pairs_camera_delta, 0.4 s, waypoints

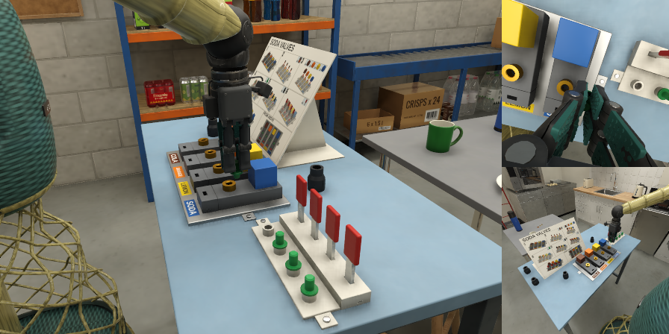R -29 -12 726, 5 91 41, 31 38 -87, 7. Base. Camera 405, -4 -91 -42

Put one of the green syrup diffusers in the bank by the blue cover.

position x=-17 y=-2 z=+30 rotation rx=+0.5 ry=-0.1 rz=+0.2 grip=-7 | base forward=+0 left=+0 turn_left=+0.0
